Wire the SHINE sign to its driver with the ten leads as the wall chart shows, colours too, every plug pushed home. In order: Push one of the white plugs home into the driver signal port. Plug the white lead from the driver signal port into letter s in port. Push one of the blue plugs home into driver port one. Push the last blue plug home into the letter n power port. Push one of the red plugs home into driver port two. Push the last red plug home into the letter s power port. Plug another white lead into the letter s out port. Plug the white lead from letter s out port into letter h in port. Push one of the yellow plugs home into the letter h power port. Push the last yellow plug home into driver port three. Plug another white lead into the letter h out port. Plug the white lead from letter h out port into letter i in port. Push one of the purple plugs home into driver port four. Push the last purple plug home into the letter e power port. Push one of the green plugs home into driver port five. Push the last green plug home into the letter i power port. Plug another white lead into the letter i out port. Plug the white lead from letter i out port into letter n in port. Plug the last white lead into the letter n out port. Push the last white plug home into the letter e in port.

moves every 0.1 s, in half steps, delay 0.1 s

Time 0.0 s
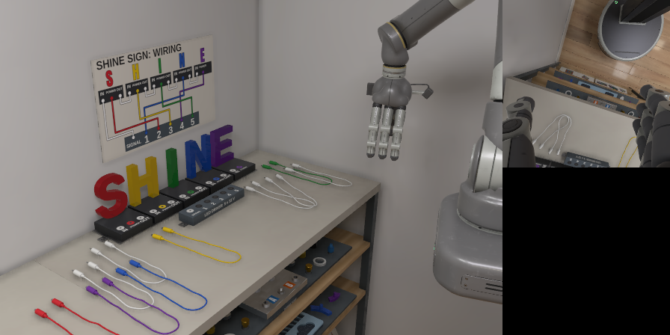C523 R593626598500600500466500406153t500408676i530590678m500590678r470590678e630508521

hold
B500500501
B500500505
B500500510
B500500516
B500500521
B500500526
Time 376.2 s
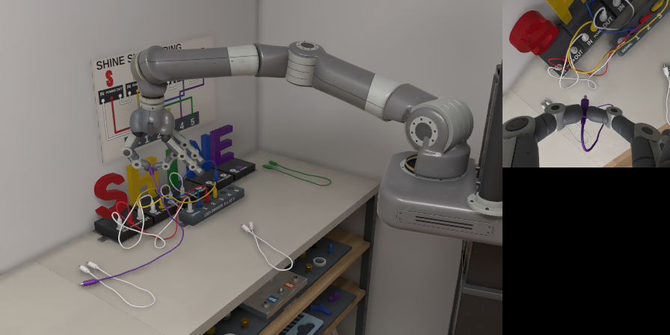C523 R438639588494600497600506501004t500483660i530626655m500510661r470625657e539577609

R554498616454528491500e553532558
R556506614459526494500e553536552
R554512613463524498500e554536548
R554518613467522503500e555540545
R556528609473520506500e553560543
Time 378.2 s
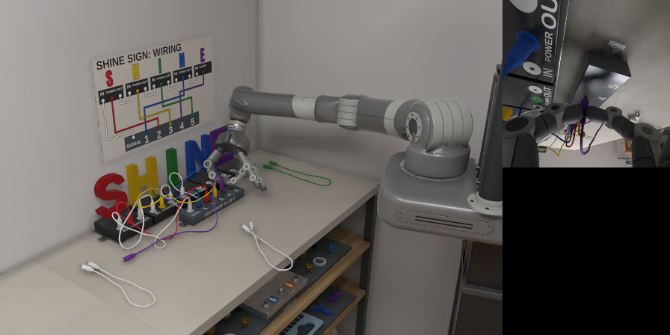C523 R479682648476582449593504464004t500483660i530626655m500510661r470625657e581619634

R515498489
R500494500
R488488508
R484486509
R490492507500498500500
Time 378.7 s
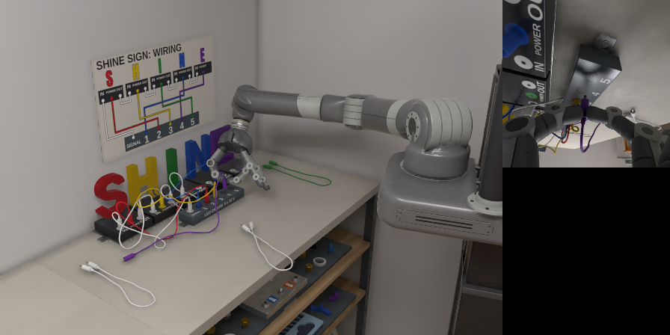C523 R479680648477582448593504464004t500483660i530626655m500510661r470625657e580617634

R496496504
hold
hold
hold
R501508499501502501500
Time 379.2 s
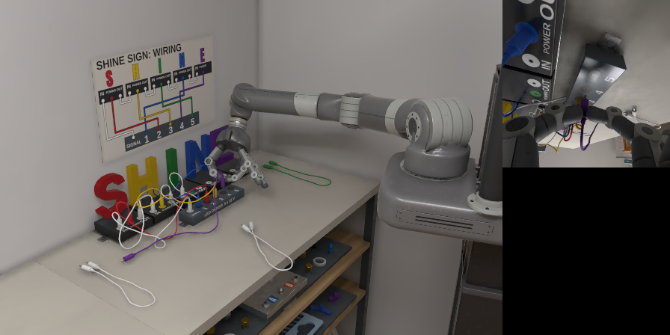C523 R479679649477582448594504465004t500483660i530626655m500510661r470625657e579617634

R503514500
R501514501
R500512500
R499510499
R500510500
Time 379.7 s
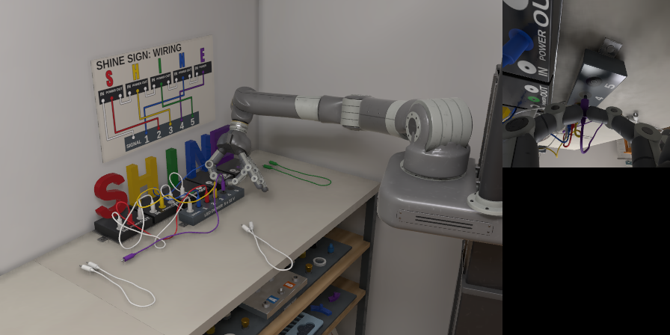C523 R479683649476582449593505464004t500483660i530626655m500510661r470625657e580619634

R500510500
R500512500
R500514500
R500514500
R500514500500500500500
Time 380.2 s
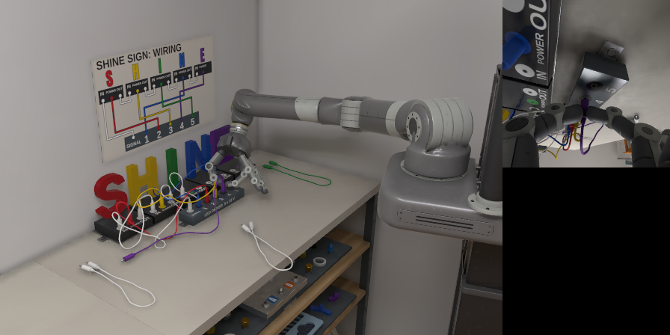C523 R479685649476582448593505464004t500483660i530626655m500510661r470625657e580620633

hold
R500504500
R500502500
R500500500
hold
hold
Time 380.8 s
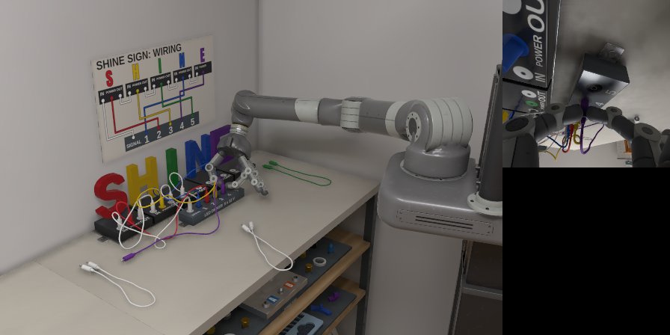C523 R479685649476582448593505464004t500483660i530626655m500510661r470625657e580620633

R500506500
R500510500
R500512500
R500514500
R500512500
R500510500
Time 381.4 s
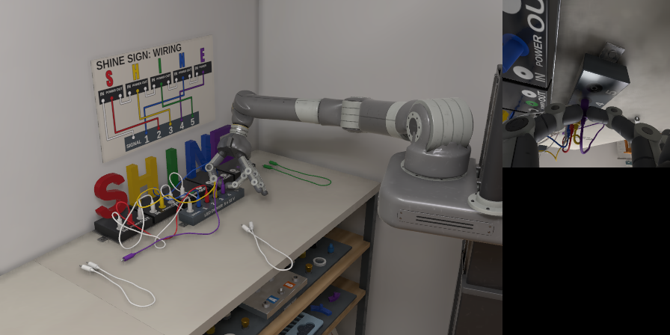C523 R479685649475582448593506464004t500483660i530626655m500510661r470625657e580620633

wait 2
R500508500t500514491m500478486
R500504500t500501500m500499500
R500502500t500498500m500501500
Rt500497500m500503500
R500500500t500496500m500504500
R501492499t500493499m500509500
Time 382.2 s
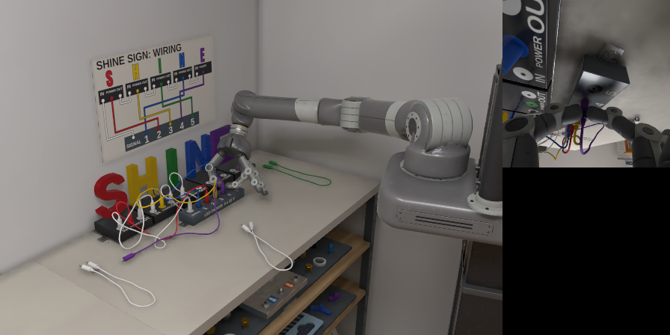C523 R479686649476582448593505464008t500481660i530626655m500512661r470625657e580620633

R503470503i500499501m500510500r500499500
R501444507m500508499e507478505
R498412504t500499499m500504499r500501499e507462507
R494392497499502499500i500499501r500505496e504444510
R482386481497506500500r500505496e501442510
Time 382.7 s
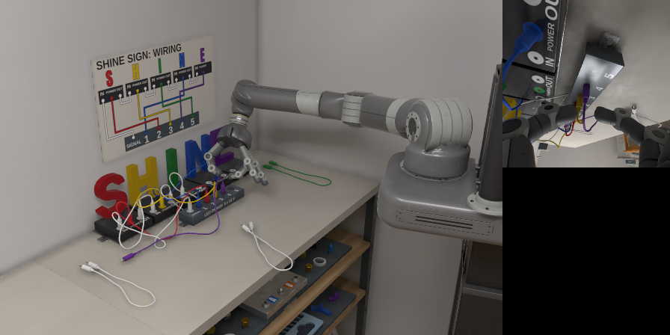C523 R479670650475582449593505464023t500475658i530625656m500522660r470621660e581611636

R470394467496510498500e498446504
R460404450494512497500e490452501
R451416437493514495500
R443432425495514494500
R437444416497516494500
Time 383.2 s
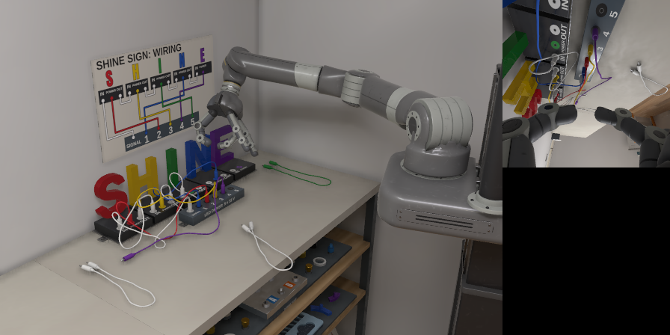C523 R468643637472581449588501453023t500475658i530625657m500522660r470624658e578597636

R435458411499516493500e462466488
R433468409499516490500e456468481
R431480406502516487500e445470475
R431490403505516487500
R431500403506516489500
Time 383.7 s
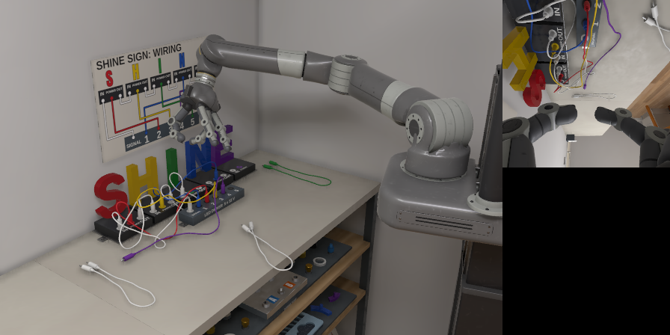C523 R450634612473584453580492440023t500475658i530625657m500522660r470623658e564587630

R434510404508516488500
R434518404508516485500e423480448
R432528405511516485500e414486438
R435540408513514485500e413488428
R438548411515514484500e413494417
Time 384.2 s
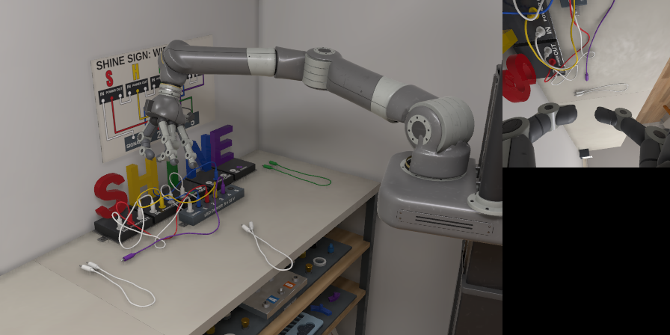C523 R432640585480591464568487428023t500475658i530625657m500522660r470623658e542581613

R442560415515514484500e416508411
R446572422515514487500e423522410
R456586434516512488500
R466596445515510489500
R475606461509506495500
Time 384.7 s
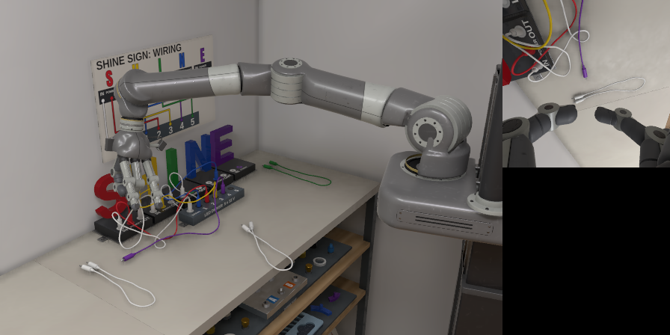C523 R418659564490597479557488419023t500475658i530625657m500522660r470623658e521588588

R486610475504502499500
R495590491
R501564499
R503532503
R503510503
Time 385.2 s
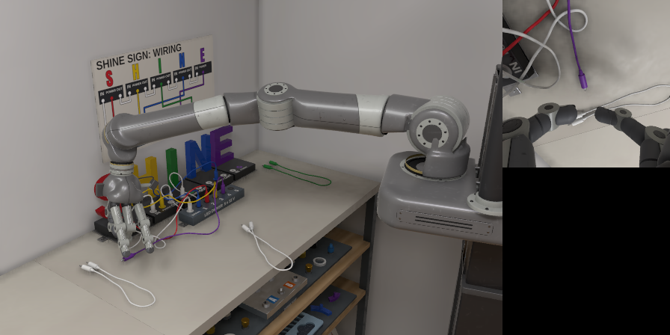C523 R415682559492598482555489417023t500475658i530625657m500522660r470623658e518599582

hold
hold
R508522506
R514542509500498500500
R514548509
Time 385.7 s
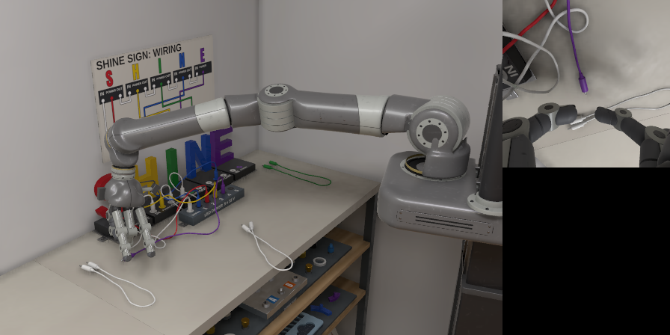C523 R416684559491598482555490417023t500475658i530625657m500522660r470623658e518599583

R508540506
R506534503
R504526502
R501516501
R501510501
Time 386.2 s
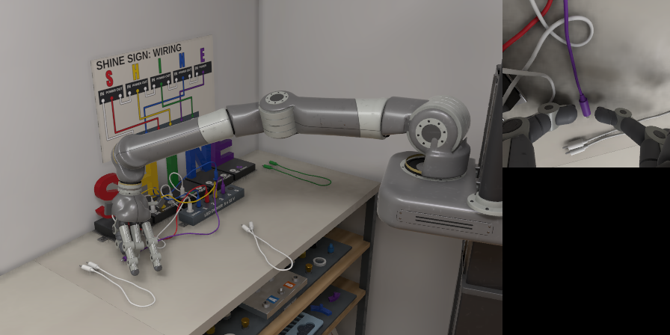C523 R418695561492598482556490418023t500475658i530625657m500522660r470623658e519605585

R500506500
hold
Rt500501500
hold
Rt500504500m500496500
Rt500505500m500495500
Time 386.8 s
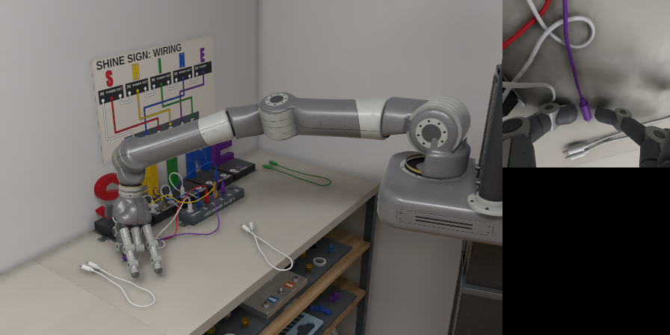C523 R418696561491598482556490418022t500477658i530625657m500521660r470623658e519605585

Rm500495500
Rt500504500m500495500
Rt500503500m500495500
Rt500503500m500495500
Rt500504500m500495500
